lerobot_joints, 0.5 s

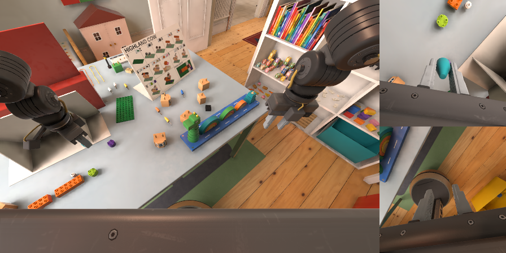R joints 124 44 -116 134 -72 16 1, 402 -283 232, 0 0 -100, -7 -100 0, 36. L joints 115 62 -120 133 -77 3 125, 378 387 156, 0 1 -100, 55 83 1, 24. Torso joints 677. Base. Head 0 55. Camera 122 0 622, 57 0 -82, 0 -100 0
{"right_j1.pos": 123.5, "right_j2.pos": 43.7, "right_j3.pos": -115.7, "right_j4.pos": 134.0, "right_j5.pos": -72.2, "right_j6.pos": 16.1, "right_j7.pos": 1.3, "right_grip.pos": 33, "left_j1.pos": 115.0, "left_j2.pos": 62.1, "left_j3.pos": -120.1, "left_j4.pos": 133.2, "left_j5.pos": -76.8, "left_j6.pos": 2.8, "left_j7.pos": 124.7, "left_grip.pos": 22, "t1.pos": 677.5, "forward.pos": 0.0, "left.pos": 0.0, "turn_left.pos": 0.0, "pan.pos": 0.0, "tilt.pos": 55.0}

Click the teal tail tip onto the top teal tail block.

{"right_j1.pos": 123.4, "right_j2.pos": 43.8, "right_j3.pos": -115.7, "right_j4.pos": 134.0, "right_j5.pos": -72.2, "right_j6.pos": 16.0, "right_j7.pos": 1.4, "right_grip.pos": 33, "left_j1.pos": 117.7, "left_j2.pos": 38.5, "left_j3.pos": -115.4, "left_j4.pos": 137.0, "left_j5.pos": -69.0, "left_j6.pos": 8.9, "left_j7.pos": 121.1, "left_grip.pos": 0, "t1.pos": 678.6, "forward.pos": -0.1, "left.pos": 0.0, "turn_left.pos": 0.0, "pan.pos": -0.1, "tilt.pos": 55.0}
